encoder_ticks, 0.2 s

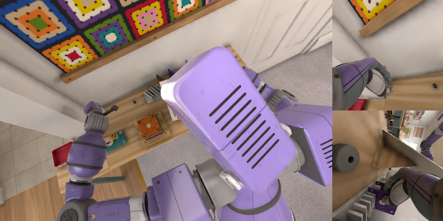R joints 55 31 -36 88 103 -49 -139, 560 -31 70, 75 52 -42, -55 83 6, 12, tips 15 33 125, 24 61 125, 7 60 125, -10 40 66. L joints 93 81 -68 115 47 -65 68, 528 397 199, 17 0 -99, -89 -42 -16, 11, tips 15 -34 124, 24 -60 125, 7 -61 125, -10 -40 66. Torso joints 426. Base. Camera 108 123 926, 37 0 -93, -40 -90 -16
2669,2404,1635,3047,3217,1485,462,12,15,33,125,24,61,125,7,60,125,-10,40,66,3111,2974,1276,3356,2582,1303,2822,11,15,-34,124,24,-60,125,7,-61,125,-10,-40,66,426,0,0,2048

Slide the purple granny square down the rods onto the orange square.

2669,2404,1635,3048,3217,1486,463,2,15,39,125,24,56,125,7,55,125,-10,40,66,3111,2974,1276,3355,2582,1303,2822,11,15,-34,124,24,-60,125,7,-61,125,-10,-40,66,426,0,0,2048
